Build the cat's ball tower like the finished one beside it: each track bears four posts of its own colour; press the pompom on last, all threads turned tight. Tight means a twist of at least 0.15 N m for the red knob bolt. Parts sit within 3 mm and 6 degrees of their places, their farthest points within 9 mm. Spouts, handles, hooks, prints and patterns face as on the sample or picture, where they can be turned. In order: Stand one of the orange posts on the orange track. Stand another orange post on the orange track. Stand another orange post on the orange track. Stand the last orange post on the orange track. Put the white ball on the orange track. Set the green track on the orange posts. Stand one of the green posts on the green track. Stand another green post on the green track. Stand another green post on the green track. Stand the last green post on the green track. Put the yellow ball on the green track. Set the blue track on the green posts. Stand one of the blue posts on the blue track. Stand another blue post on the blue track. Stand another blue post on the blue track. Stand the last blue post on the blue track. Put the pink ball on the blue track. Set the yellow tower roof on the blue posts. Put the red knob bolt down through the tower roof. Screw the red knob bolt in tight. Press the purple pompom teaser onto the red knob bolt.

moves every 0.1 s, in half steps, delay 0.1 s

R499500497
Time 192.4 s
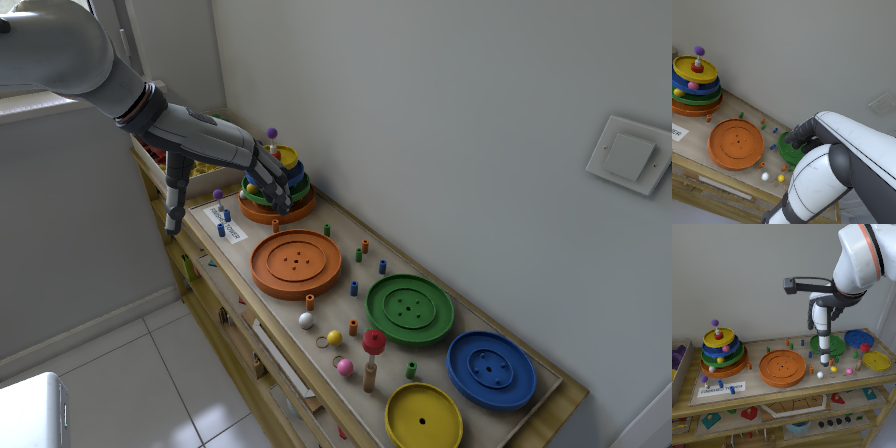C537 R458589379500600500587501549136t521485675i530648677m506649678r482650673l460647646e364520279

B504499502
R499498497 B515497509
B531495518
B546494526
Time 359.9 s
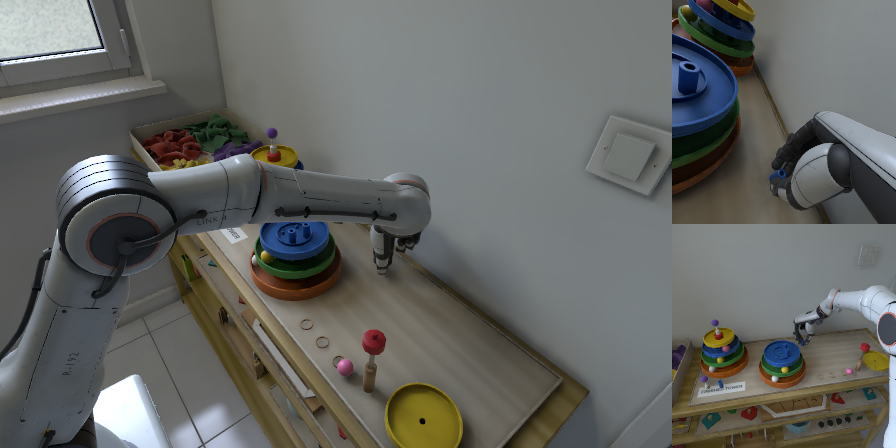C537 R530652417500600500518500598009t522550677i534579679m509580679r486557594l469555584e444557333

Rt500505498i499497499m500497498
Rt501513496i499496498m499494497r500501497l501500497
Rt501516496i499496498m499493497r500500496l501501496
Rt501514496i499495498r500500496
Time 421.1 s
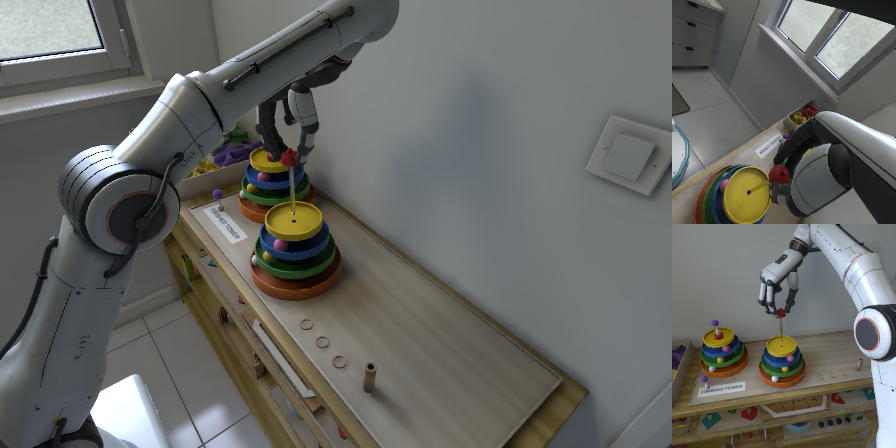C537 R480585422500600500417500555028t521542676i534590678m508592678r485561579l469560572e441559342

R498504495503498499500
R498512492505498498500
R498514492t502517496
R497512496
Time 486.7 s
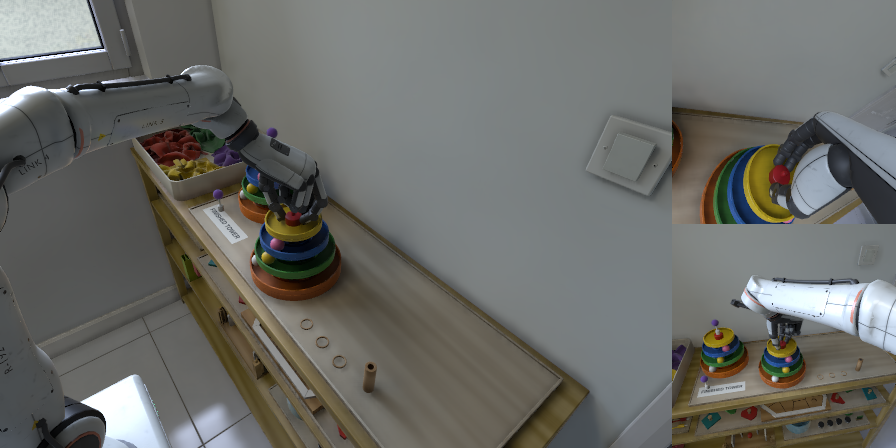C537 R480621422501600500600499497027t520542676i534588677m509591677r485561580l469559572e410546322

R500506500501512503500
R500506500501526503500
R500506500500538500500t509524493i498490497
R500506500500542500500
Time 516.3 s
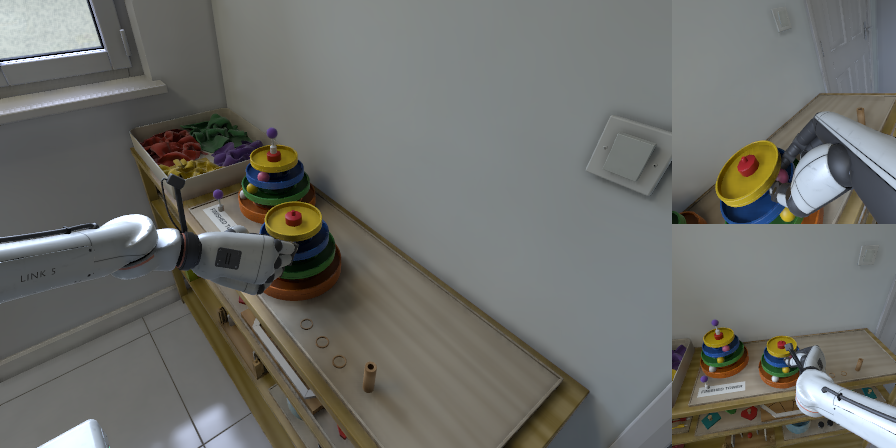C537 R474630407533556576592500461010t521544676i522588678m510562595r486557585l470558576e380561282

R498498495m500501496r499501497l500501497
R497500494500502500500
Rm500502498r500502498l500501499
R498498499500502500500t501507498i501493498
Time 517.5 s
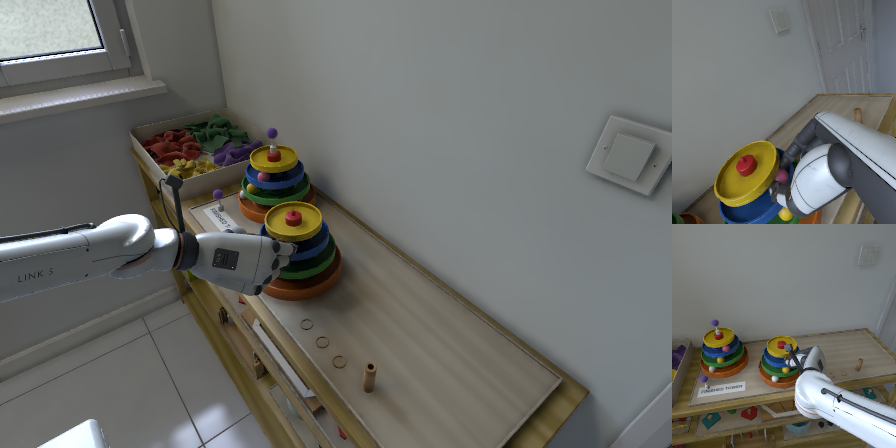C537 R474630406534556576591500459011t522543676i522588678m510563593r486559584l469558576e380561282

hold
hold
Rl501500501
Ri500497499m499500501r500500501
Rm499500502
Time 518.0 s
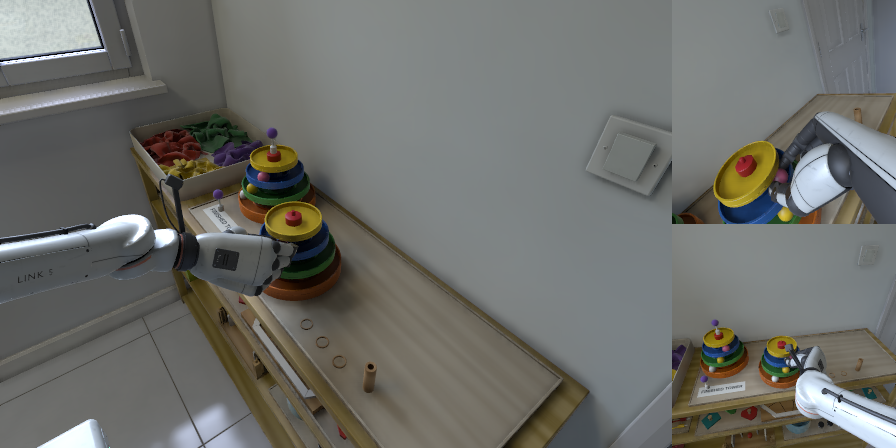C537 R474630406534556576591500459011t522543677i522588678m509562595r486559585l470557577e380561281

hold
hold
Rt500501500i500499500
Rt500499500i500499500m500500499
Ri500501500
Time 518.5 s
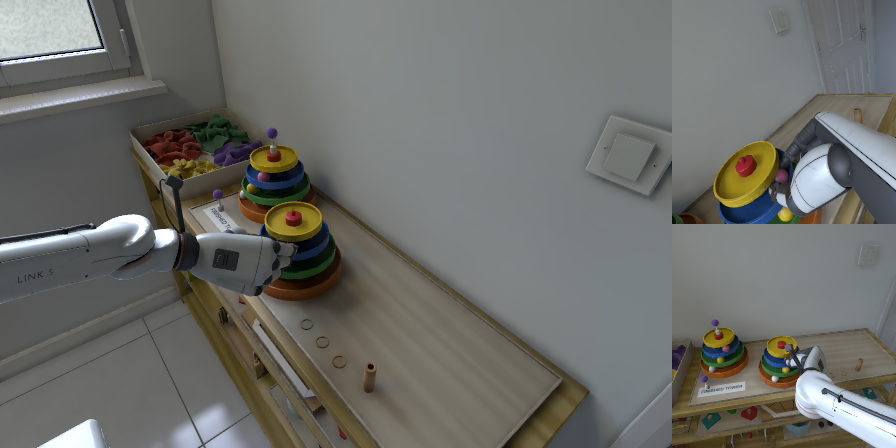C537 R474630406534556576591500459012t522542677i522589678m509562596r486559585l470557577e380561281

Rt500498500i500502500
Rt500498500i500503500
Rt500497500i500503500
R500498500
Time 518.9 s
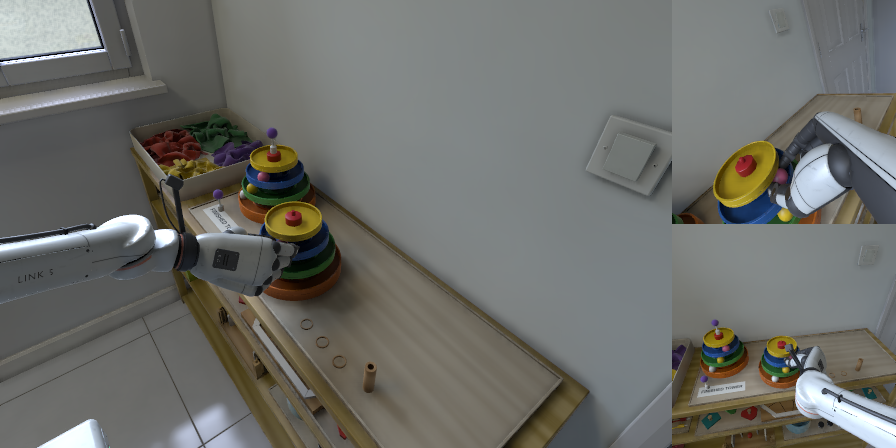C537 R474630406534556576591500459015t523540677i522592678m509562595r486559585l470557577e380561282

Rt499497500
hold
Rt499499500
hold
Rt499500500
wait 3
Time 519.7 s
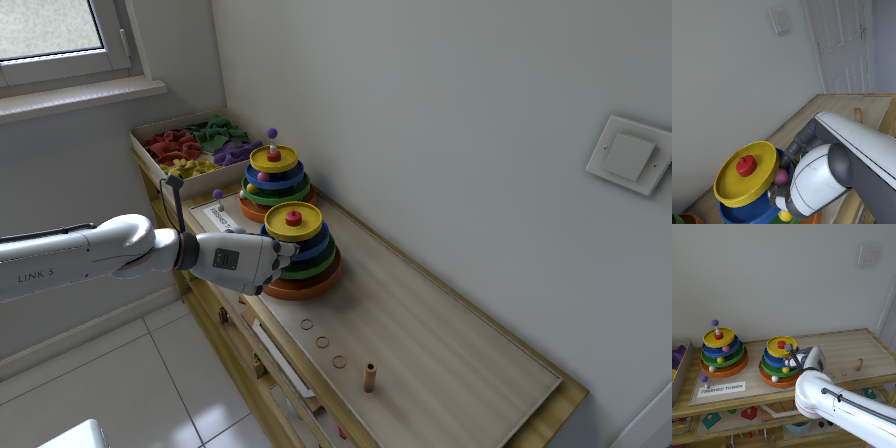C537 R474630406534556576591500459018t522538677i522593678m509562595r486559585l470557577e380561282

R501500498502502501500
R498500499502504501500t499500500
R496498500500506500500
R497498501500506500500
R497500501500504500500
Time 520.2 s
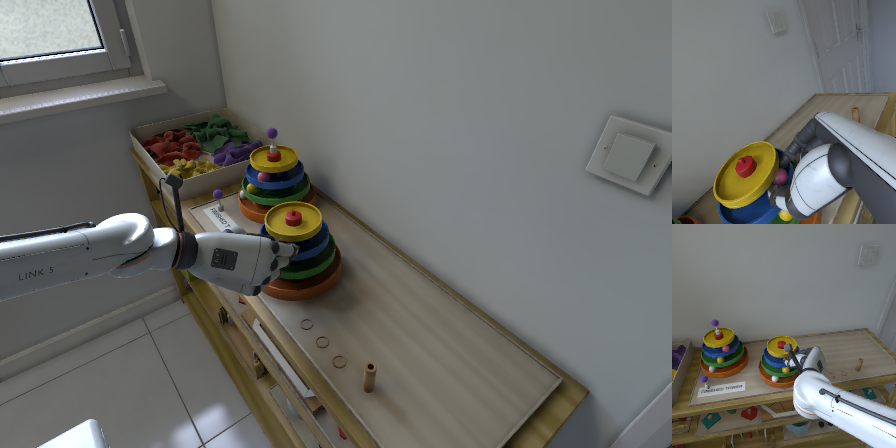C537 R474630406536556575590500457017t522539677i522593678m509562595r486559585l470557577e380561282

hold
hold
hold
R500498500500502500500t500499500
hold
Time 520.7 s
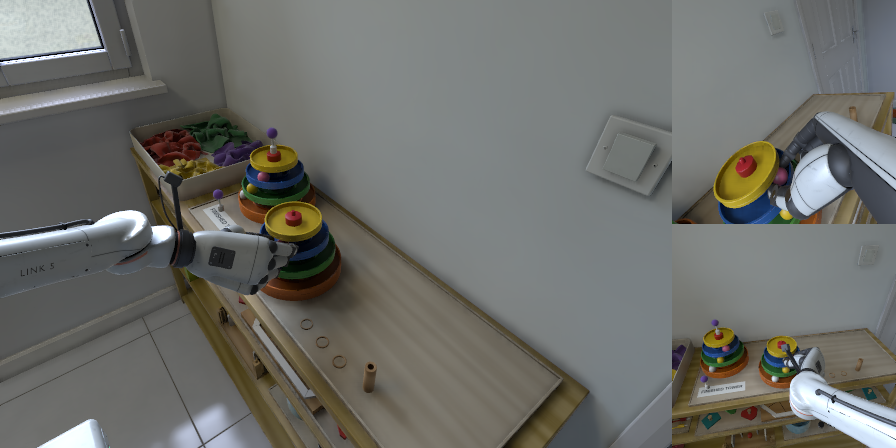C537 R473630406537556574589500455017t522539677i522593678m509562595r486559585l470557577e381561283

R498500499500502500500
R498500499t500501500
R498498499500502500500
hold
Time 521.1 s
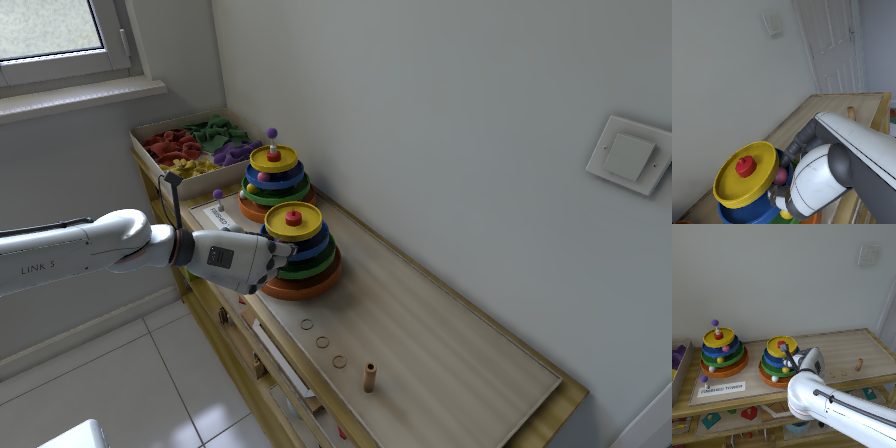C537 R473630407539556574589500454017t522539676i522593678m509562595r486559585l470557577e381561283

R500500500
R500500500t500499500m500500503r500500503l500499502
hold
Rm500500503r500499502l500500502
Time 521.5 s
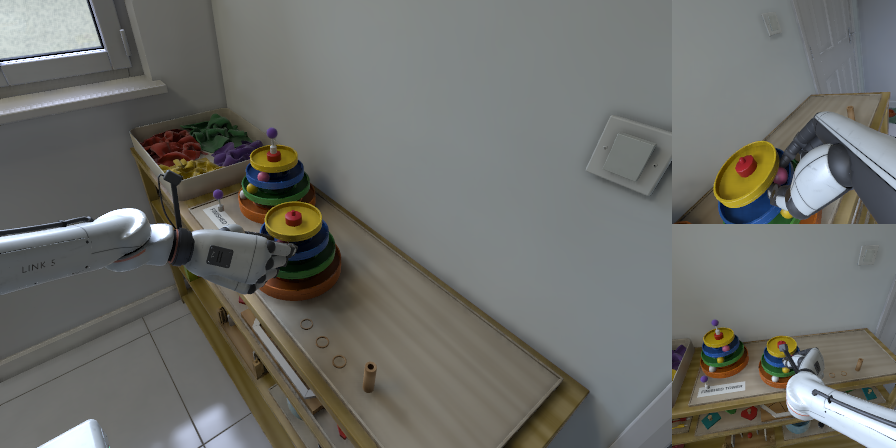C537 R473630407539556573588500453017t522539676i522593678m509562597r486559587l469557578e381561284

Rm500500502r500499501l501500501
Ri499500500m500500502
hold
R501498498500502500500
hold
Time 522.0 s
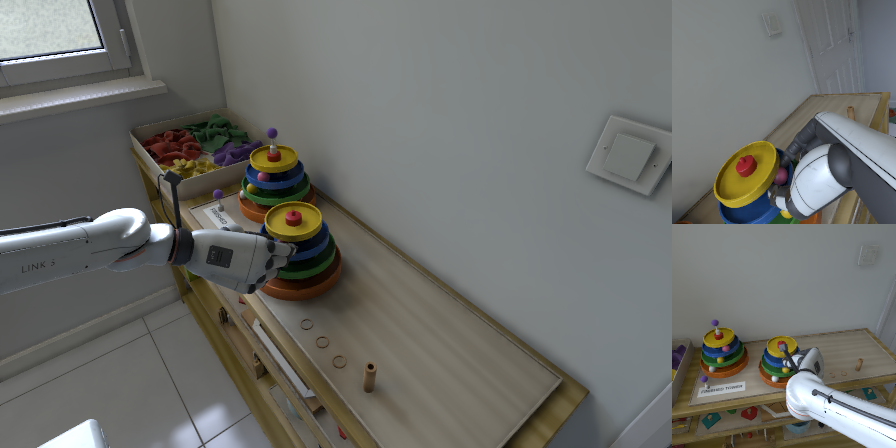C537 R473630407539556573588500453018t522538676i522593678m509562599r486558588l470556580e381561284

R498500499500502500500l500500501
Ri500501500m500500503r500500503l500500502
R500500500500502500500l500500502
R500500500m500500503r500499502
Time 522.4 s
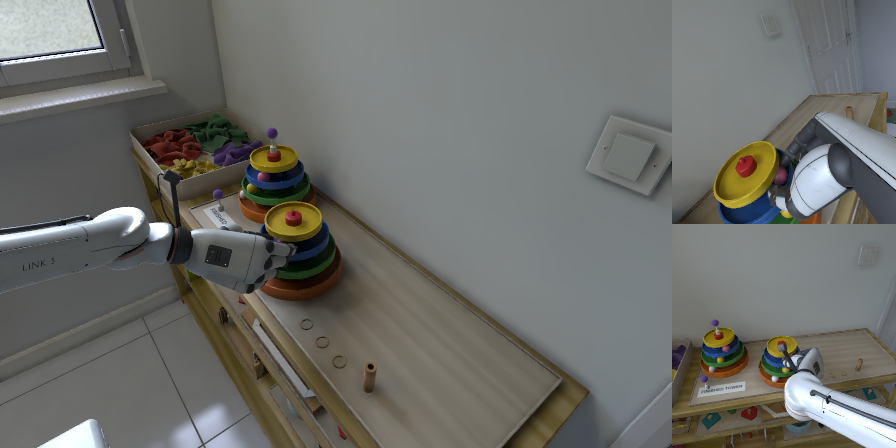C537 R473630407540556573588500452018t522538676i522594678m509562600r486558589l469556581e382560284

Rl501499501
Ri500499500
hold
Ri499499500
hold
R498498499500502500500
hold
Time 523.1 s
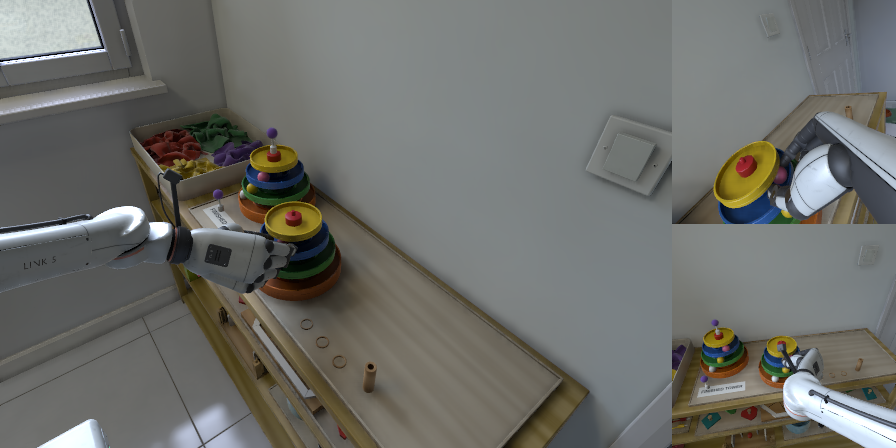C537 R473630407541556572587500451018t522538676i521594678m509561603r486557591l470555582e382560285

R498500499500502500500
Ri500499500
R498500499500502500500
hold
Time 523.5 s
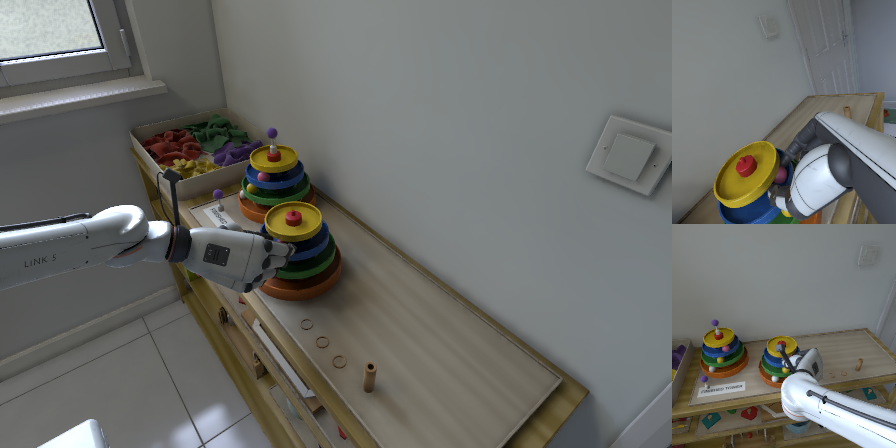C537 R472630407542556572586500450018t522538676i521594678m509561603r486557591l470555582e382560285

hold
Rt499500500
R500498500500502500500
hold
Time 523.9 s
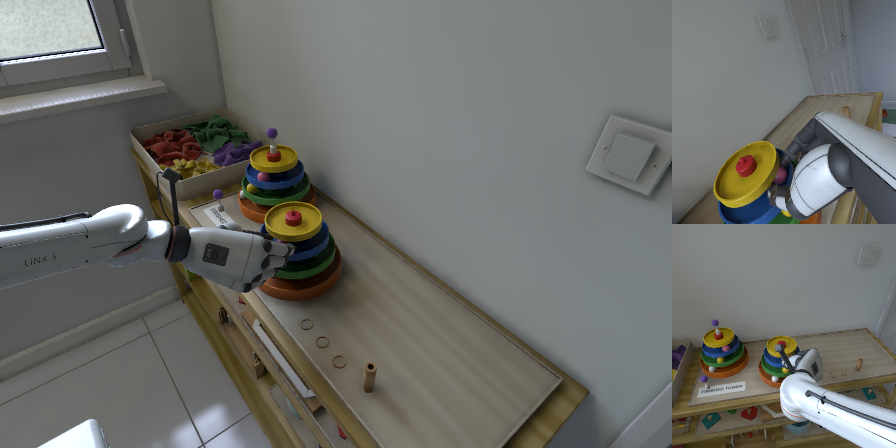C537 R472630407543556571586500449018t522538676i521594678m509561603r486557591l470555582e383560286

hold
R501500498502502501500
hold
R498498499
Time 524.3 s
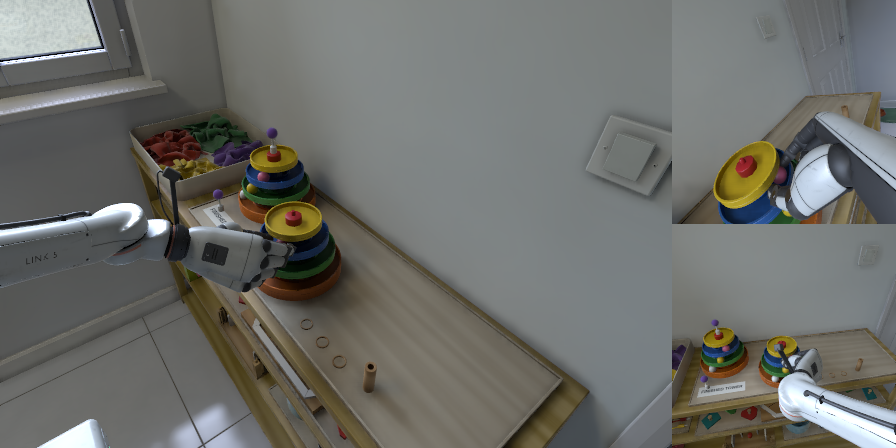C537 R472630407543556571585500448018t522539676i521594678m509561603r486557591l470555582e383560286

hold
Ri500501500
Ri500501500
Ri500500499
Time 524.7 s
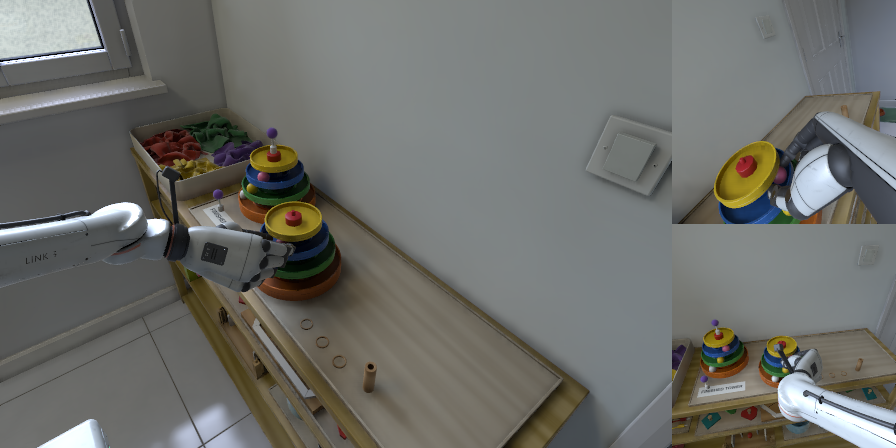C537 R472630407543556571585500448018t522539676i522595678m509562603r486557591l470555582e383560286

R503500499500498500500i500499500
R513500498500486500500
R520500497500476500500
R512498495500480500500r500500501
Ri499500500m500500501l500500501
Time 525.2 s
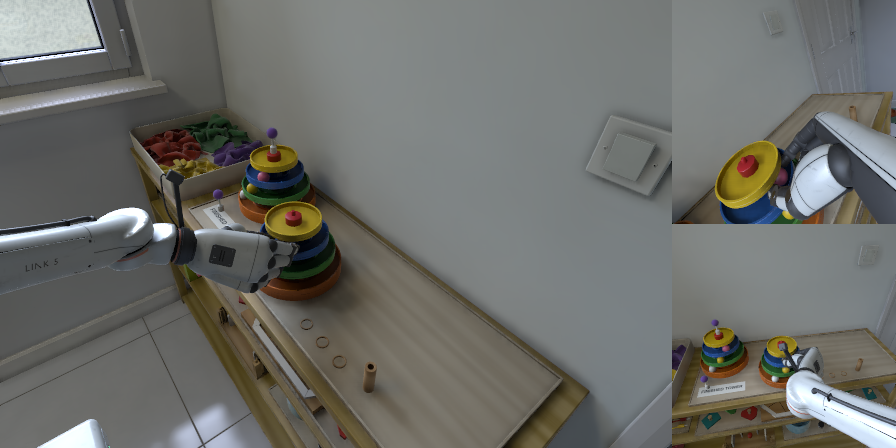C537 R474630408535556575591500458018t521539676i522594678m509562603r486557591l470555582e380561283

R499498497m500500502r499500502l500500502
hold
Rt500502500i500497500m499501502
Rt500504500i501494500
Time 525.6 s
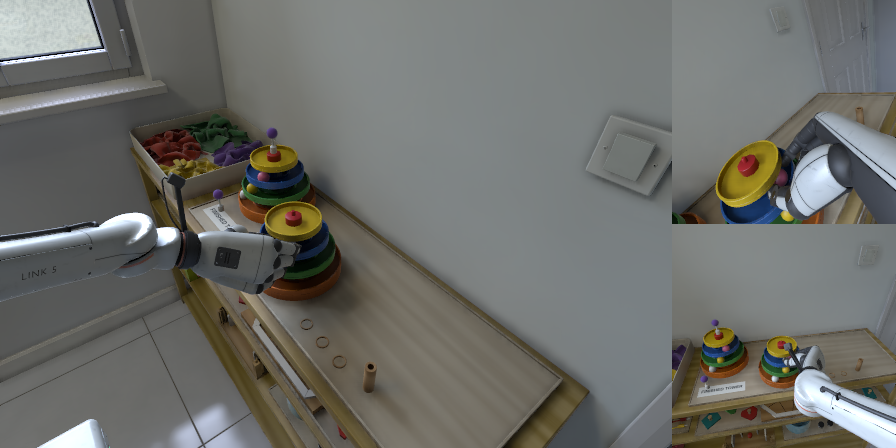C537 R474630407534556576591500459017t521539676i521594678m509562605r486557594l470555584e380561283

Rt500504500
Rt500504500i500494500
Rt500504500i500494500
Rt500501500i500497499
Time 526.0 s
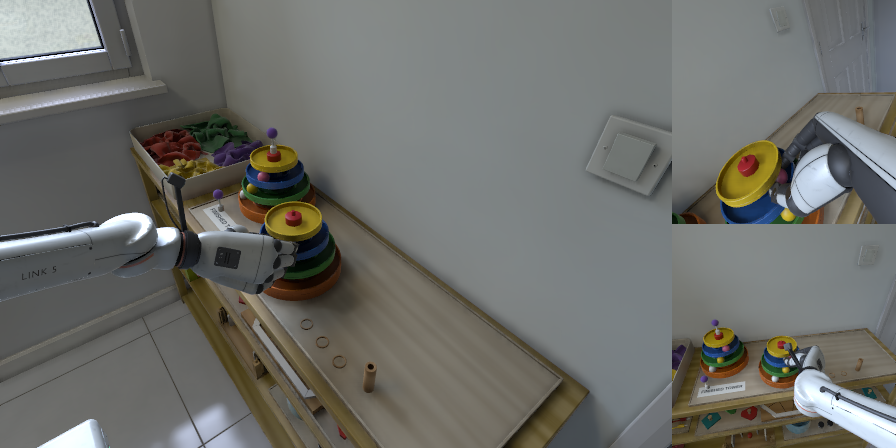C537 R474630407534556576591500459012t521542677i522588679m509562606r486557594l470555584e380561283

Rt501505499i501495498m500500497r500500498l501500498
Rt501509497i501492497m500499495r500500496l501501496
Rt501510497m500500495r500500496
Rt501511497i501491497m500500495r500500496l501501496
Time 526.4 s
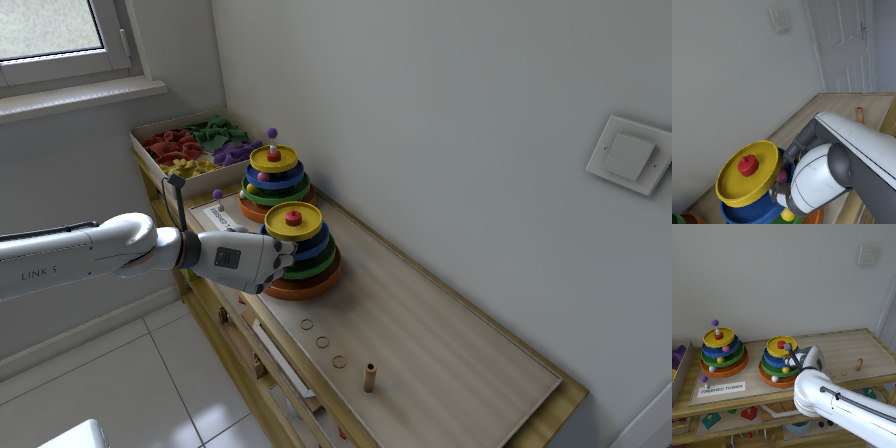C537 R474630407534556576591500459010t521543676i522587678m509562601r486557590l470556581e380561283

Rm500500496r500501496l501501497
Rm500500496r500501496l501501497
Ri501491498m500500496r500501496l500501497
Rm500500496r500501496l500501497
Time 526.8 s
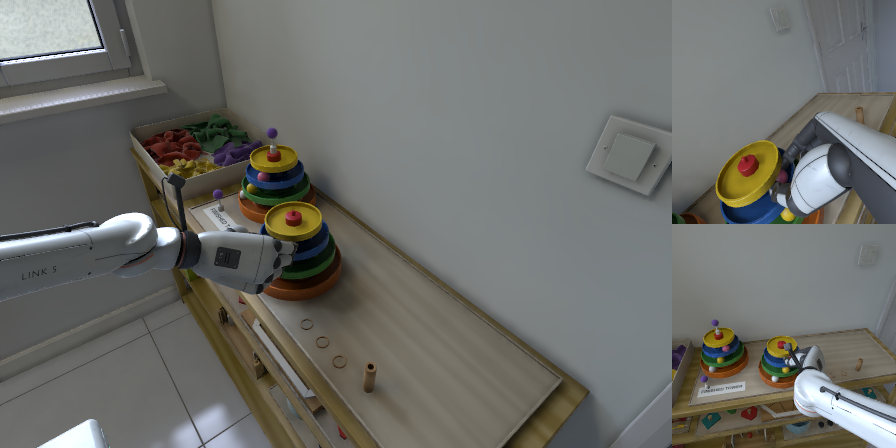C537 R474630407534556576591500459010t521543676i522587678m509563596r486558585l470558577e380561283

R497498496500502500500m500500496r500501496l500501497
R495498493500504500500m500500496r500501497l500501497
R494500494500506500500m500501496r500501497
R496500500500506500500
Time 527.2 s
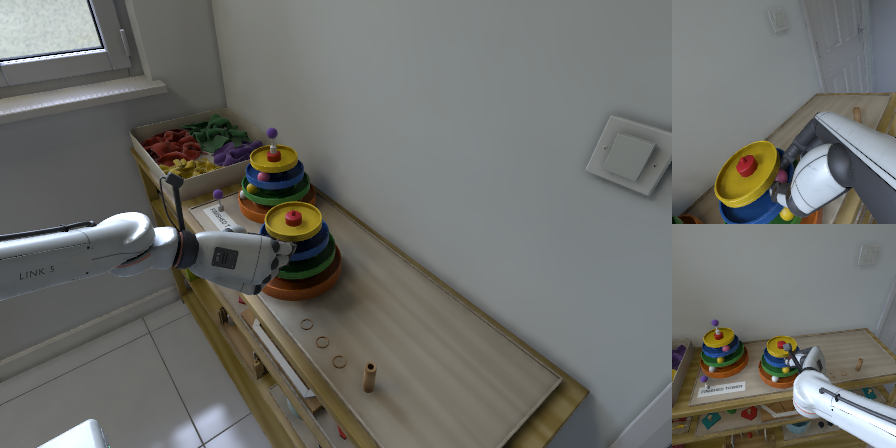C537 R473630406536556575590500457010t521543676i522587678m509563591r486559581l469559573e380561282

Rm500501498r499502499
hold
hold
R502498496
R505498496
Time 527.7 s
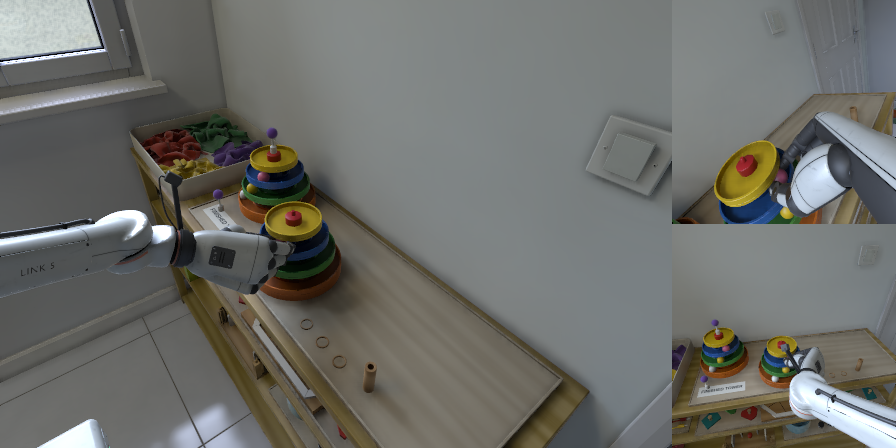C537 R473630407537556574590500455011t521543676i522587678m509564589r486560580l469559573e381561283

hold
hold
hold
Rt501508499i501492498r500501499
Rt501506499i501494498r500501500
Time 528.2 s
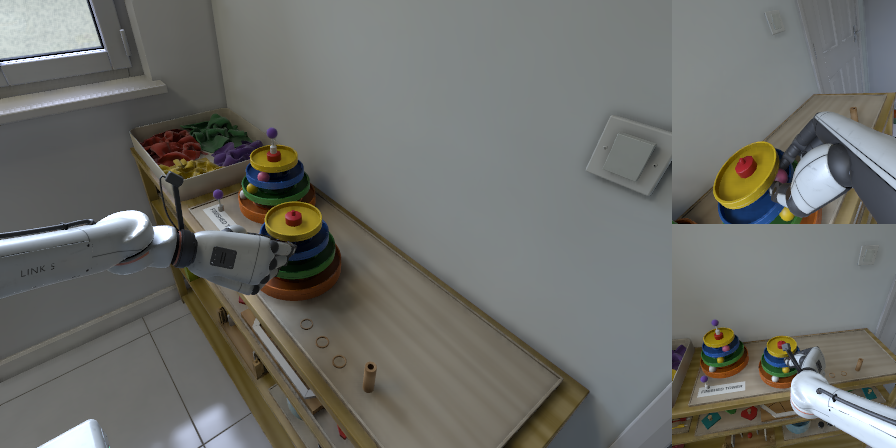C537 R474630406537556574590500456011t521543676i522587678m509564589r486560580l469559573e381561283

Rt501505499i501495499m500499502r500500501l501500501
Ri501496499m500499503r500499502l501499502
Rt500504499i500496499m500499504r500499503l501499503
Ri500496499m500499504r500499503l501499503
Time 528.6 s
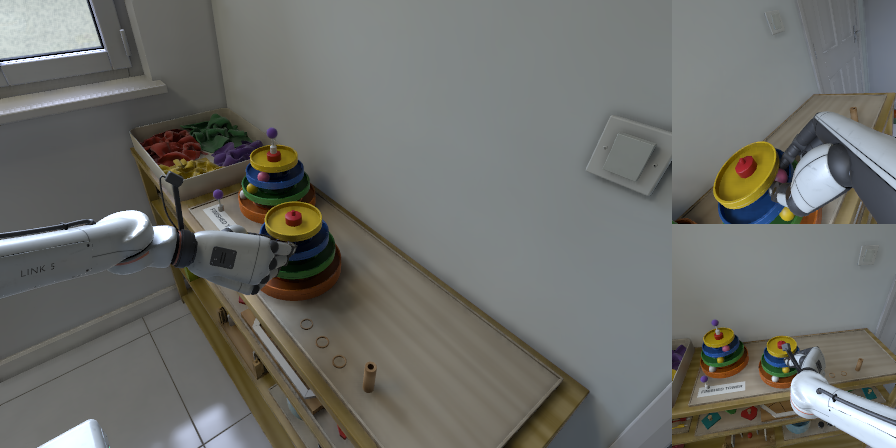C537 R474630406537556574590500456011t521543677i522587678m509563591r486560581l469558574e381561283

Rt500503499i500497499
Rt500501500i500499500m500500499r500500499l500500499
Rt500499500i501500500r500501498
Ri500501500m500501498
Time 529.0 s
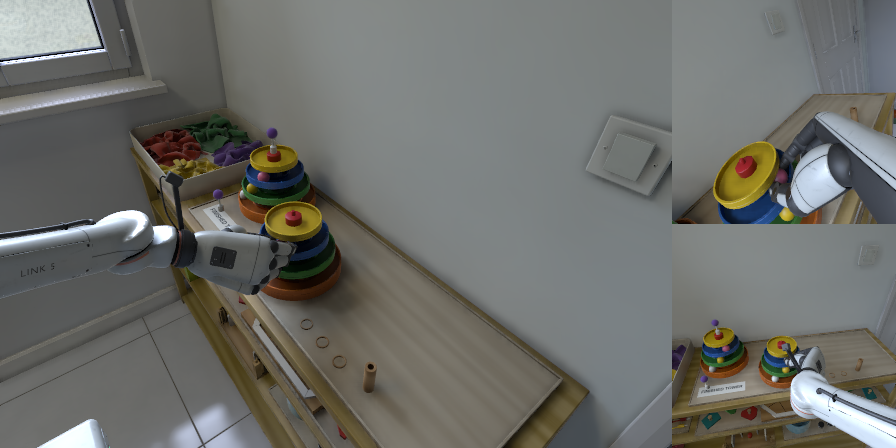C537 R474630406537556574590500455011t521543677i522588678m509562594r486559584l469558576e381561283

Rt501498500i500502500r500500499
Rt500498500i499503500
Rt500495500i499506500m500499502r500499501l500500501
Rt500498500m500500503r500497504l501498504
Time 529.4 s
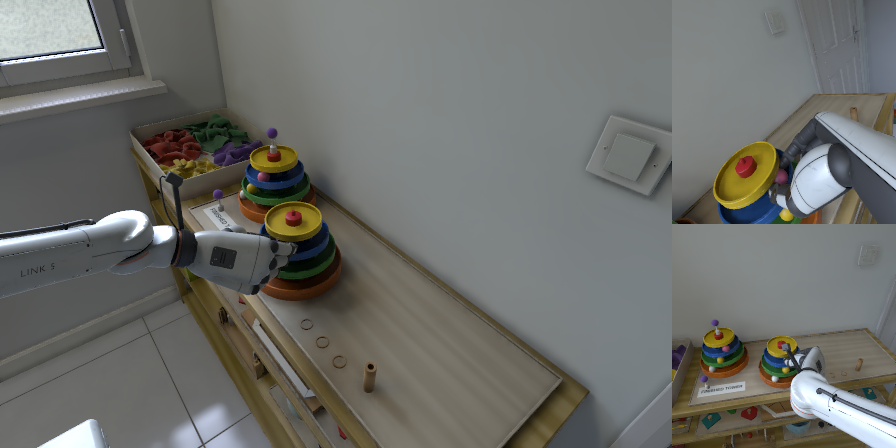C537 R474630406537556574590500455015t521540677i522590679m509563592r486560582l469558575e381561283

Rm500496506r500496505l501497505
Rm500496507r500497505l501497504
Ri500500499m500498506r500500503l501499504
Rr500500503
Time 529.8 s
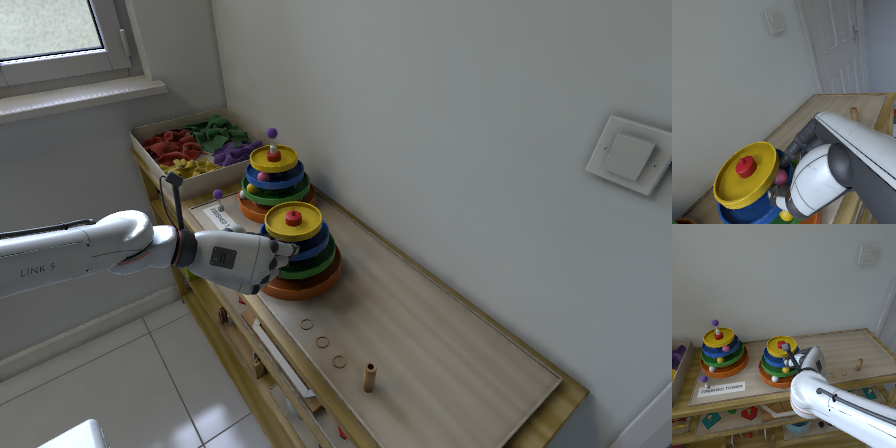C537 R474630406537556574590500456017t521538677i522595679m509559598r486556588l469555580e381561283

Rm500501502r500500503l501500502
Rm500501502r500500503l500500502
Rm499501502l500501502
Rm499501502r500501502
Rm500501502
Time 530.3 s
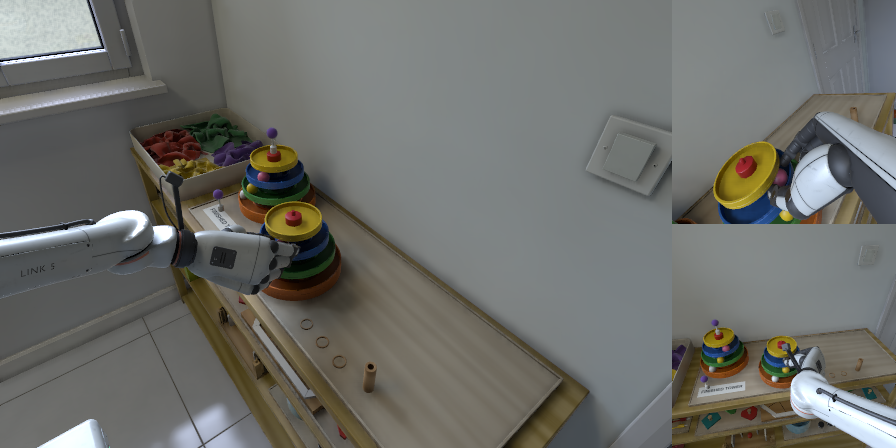C537 R474630406537556574590500456018t521538677i522595678m509560603r486556592l470555584e381561283

Rm500501502
R504500500500494500500t500503499m500502501
R506498501500488500500m500501498r499501498l500500498
Ri500499500m500501497r499501497l500501497
Rm500500497r500501497
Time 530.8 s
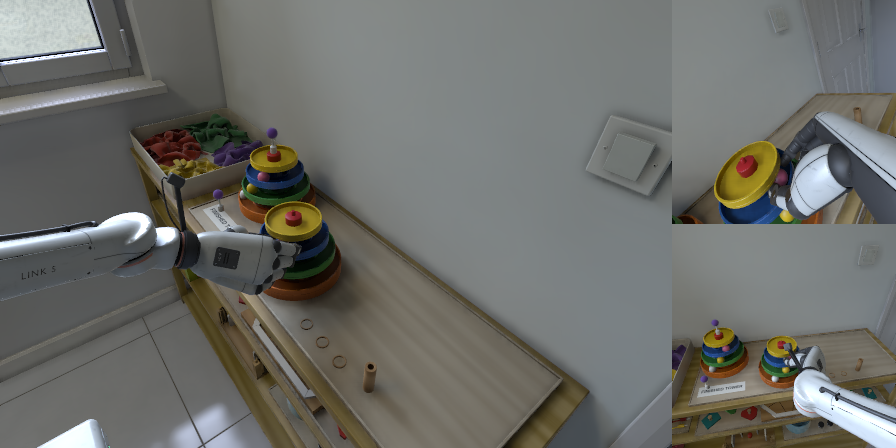C537 R474630407533556576591500460017t522540676i522595678m509562604r486557593l470555584e380561282

R501500498t500498500i500501500m500500503r500500502l501500502
R501500498t500500501i500499500m500500502r500500501l501499501
Rt500499501m500500503r500499503l500499502
Rt500503500i499497500l500500501
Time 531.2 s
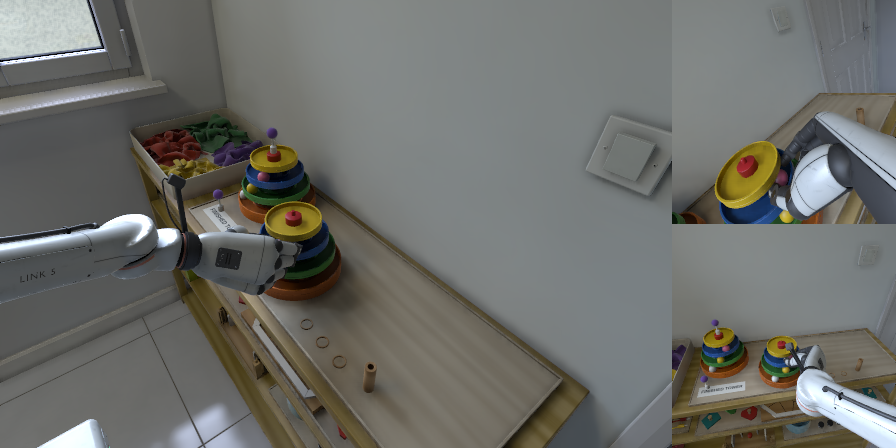C537 R474630407533556576592500460017t521540676i522595678m509562604r486557592l470556583e380561282

Rt500505500i499497500
Ri500496500
Rt500504500i500496500
Rt500504500i500496500
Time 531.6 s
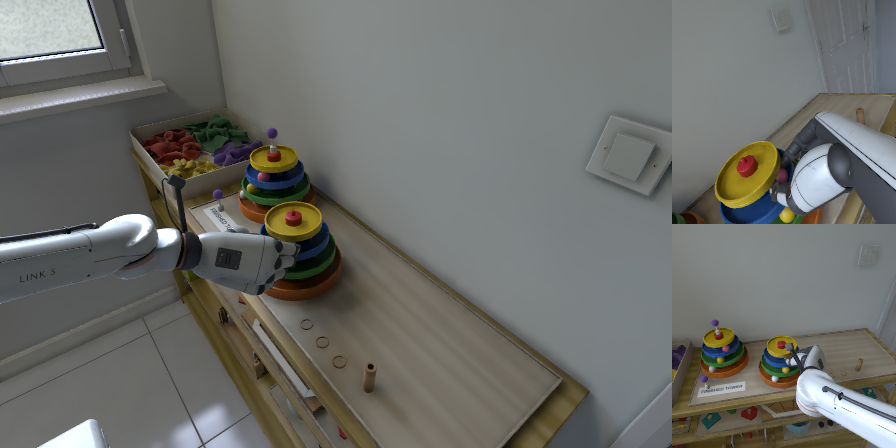C537 R474630407533556576592500460011t521544677i522591678m509561605r486557594l470556584e380561282

Rt500502499i500498499
Rt501505498i501495498m500500498r500501497l501500498
Rt501509497i501491497m500499495r500500496l501501496
Ri501492498m500500495r500500496
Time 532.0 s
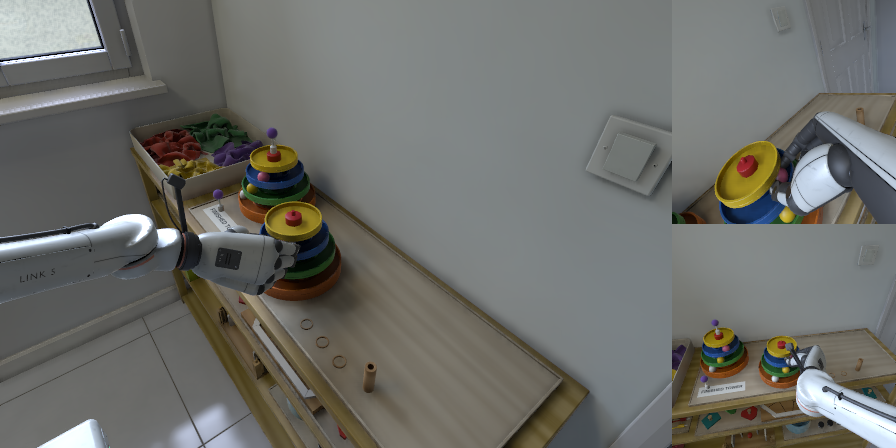C537 R474630407533556576592500460009t521545676i522590677m509562604r486557592l470556583e380561282

Rm500500495r500500496l501501496
Rm500500495r500500496l501501497
Rt500505499i500496499m500500496r500501496l500501497
Rt500503500i500498500m500500496r500501496l500501497
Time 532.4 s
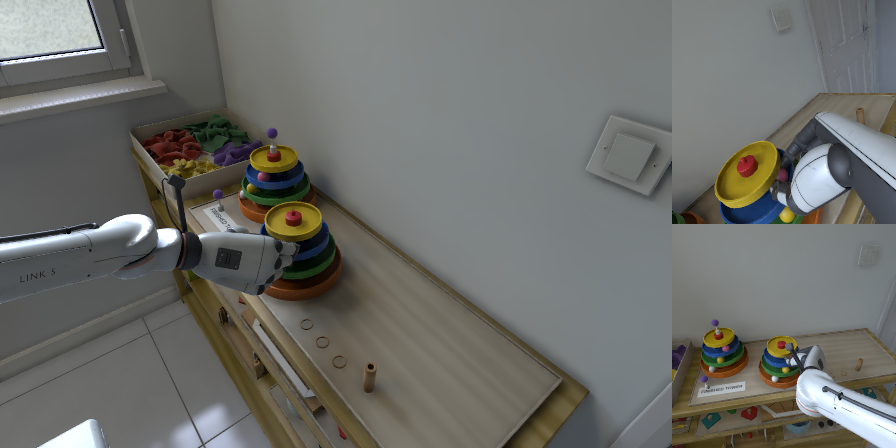C537 R474630407533556576592500460009t521546676i522590677m510562596r486557586l470557578e380561282

Rm500501497l500501497
Rt500502499m499501499r499502498l500500499
R498500499i500498499m499500501r499501500l500499501
R495500497t500503499i500496499m500500502r500501502
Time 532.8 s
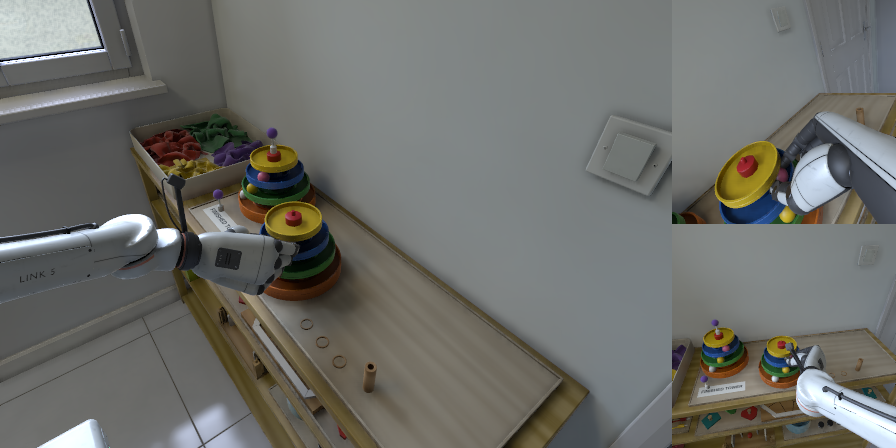C537 R474630407533556576592500460010t521545676i522590678m509562594r486559583l469558576e380561282

R492498498m500500502r500500502l501499502
R494498499
R496498498500498500500
Ri500497500m500500501
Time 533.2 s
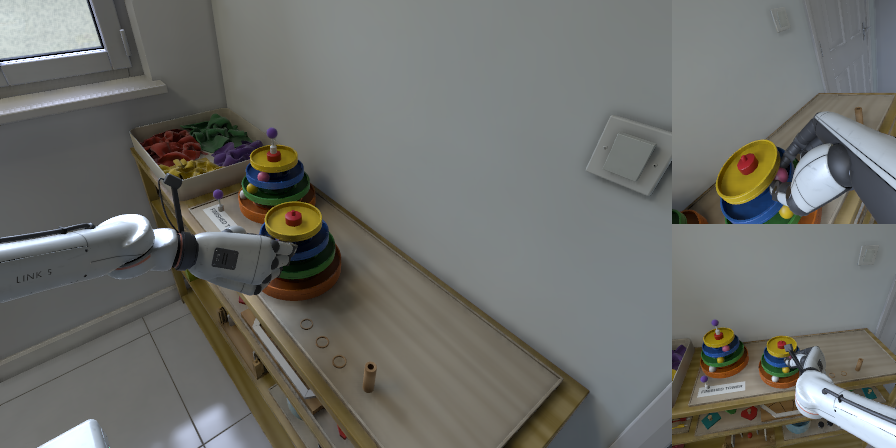C537 R473630407533556576592500461010t521545676i521591678m509562595r486559586l470557578e379561281

Rm500500502r500500501
R501500498t500502500l500500501
Ri500497499
Rt500501500i500499500m500500499
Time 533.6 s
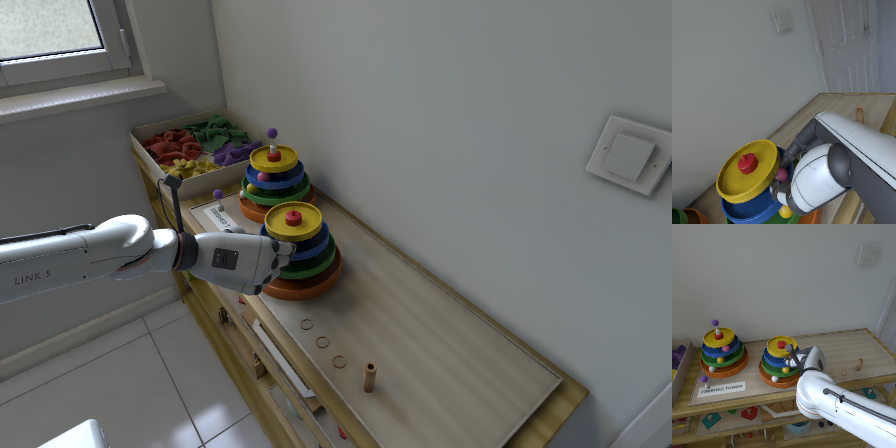C537 R473630407532556576592500461010t522545676i521591678m509562597r486559586l469557578e379561281

Rt500500499i500501500r500500499l500500499
Rt500499500i500502500
Rt500498500i500502500
Rt500497500i500503500
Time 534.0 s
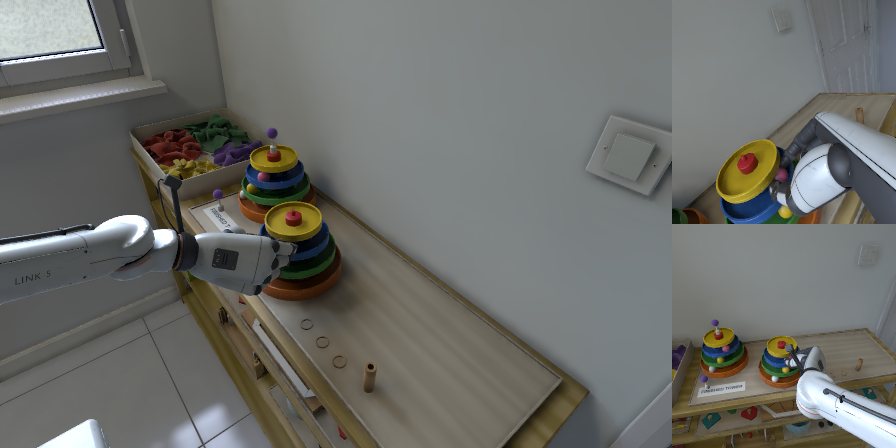C537 R473630407532556576592500461011t522544676i522593678m509562596r486559586l469557577e379561281

Rt499496500i499503500
Rt499496500
Rt499496500i500501500
hold
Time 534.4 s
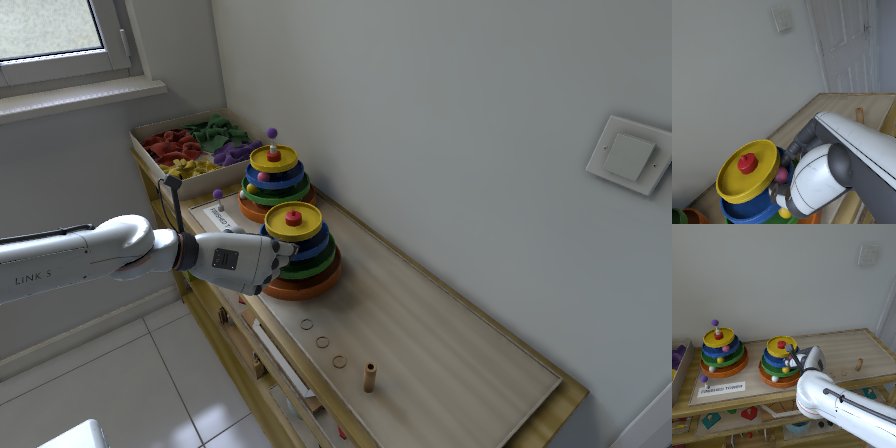C537 R473630407532556576592500461016t522541676i521595678m509562596r486559586l469557577e379561281

hold
hold
Rt498498501
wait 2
R499498497
R498494492
R495492488t498499500
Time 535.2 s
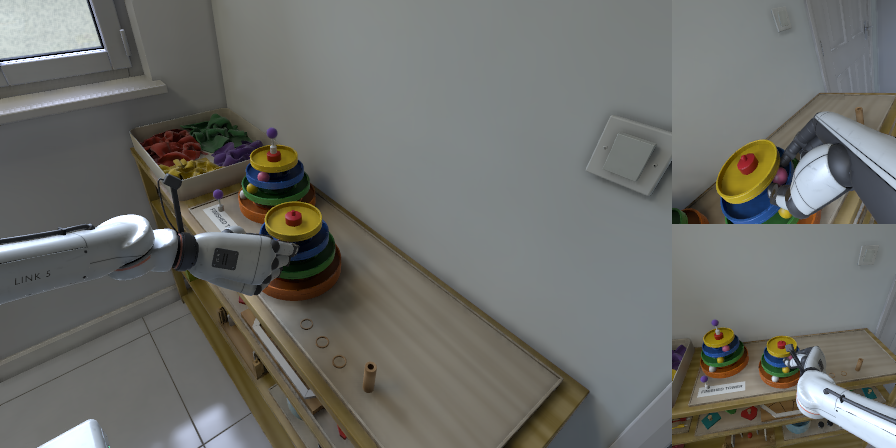C537 R473630406532556576592500461018t522540677i522596678m509562596r486559586l469557577e379561280

R494490486
R493488483
R492484477t500501500
R492484477t501500500m500500503r500500503l501500502
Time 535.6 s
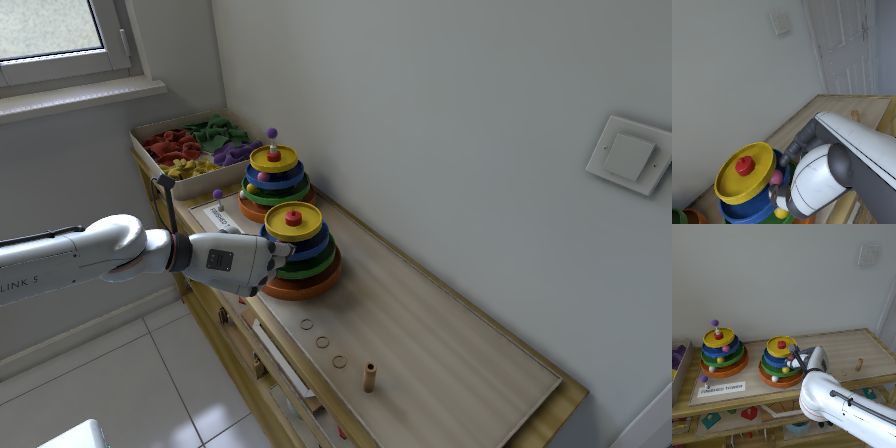C537 R471628403532556576592500461018t520539677i522596678m509562596r486559586l469557577e377562277

R492488482500502500500i500499500r500498504
R483502493500514500500m500500503r500499506l500500504
R475514505500526500500t500499500m499500503r500500503
R469522511500532500500m499500503r500500503l500500502
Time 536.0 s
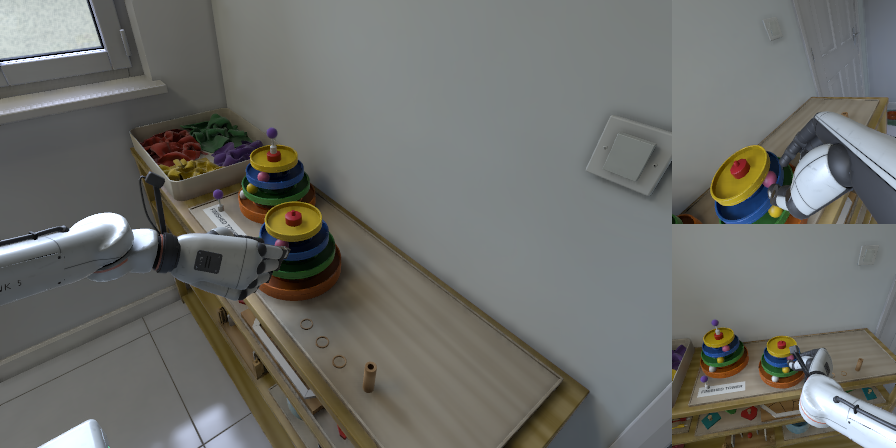C537 R468627400540556573588500452018t521539677i522595679m509561600r486557591l469557582e379562275

R470524513500532500500m500500503r500500502l501500502
R471526516500532500500m500500503
R473528520500532500500m500500503l501499502
R477528522501532503500m500501503
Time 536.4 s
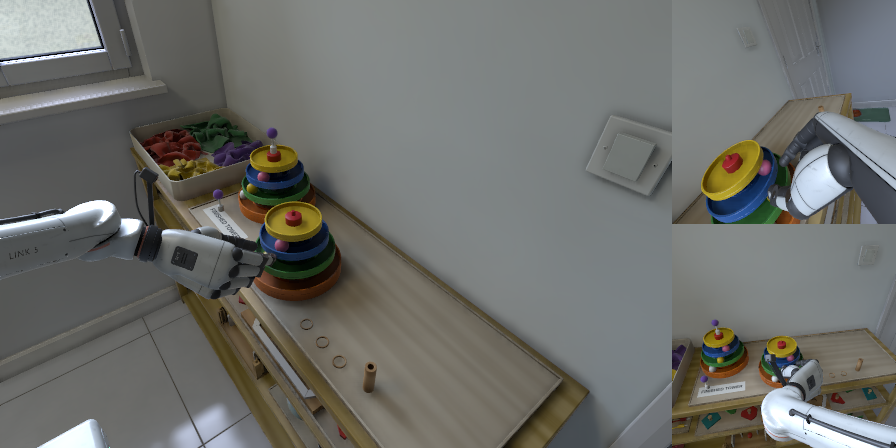C537 R462632403557556561573500432018t521538677i522595679m509561603r486557593l470556584e385560290

R480524521501528503500
R488514514500518500500
R496506503
hold
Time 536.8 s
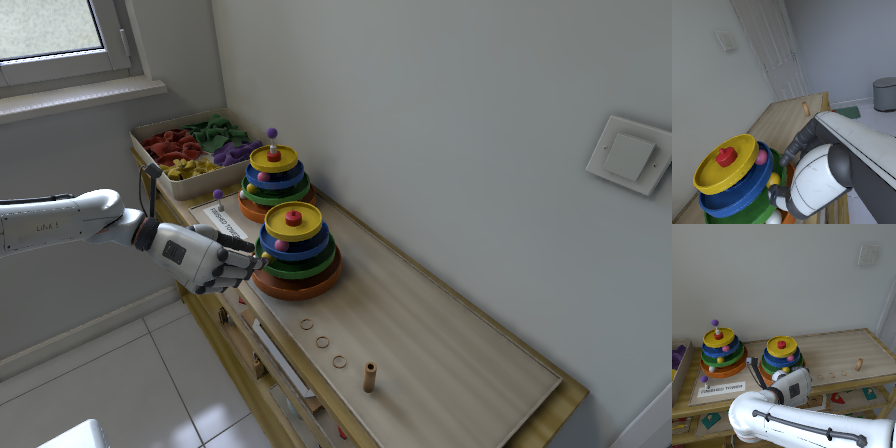C537 R460636405564556552563500422019t521538677i522595679m509562605r486557593l470556584e386560302

hold
R505498498500498500500
R507500499500496500500
R508502502
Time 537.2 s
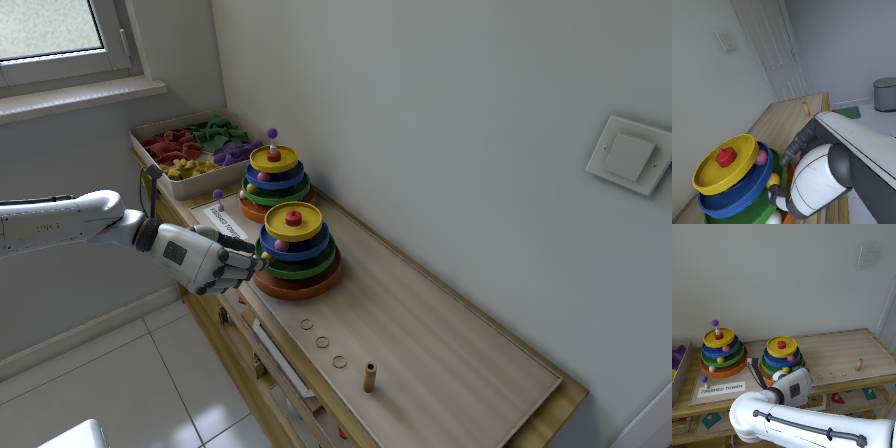C537 R461636405564556553564500423019t521538677i522595679m509562605r486557593l470556584e386560302

R510506503
R511508506
R511508508
R511508508
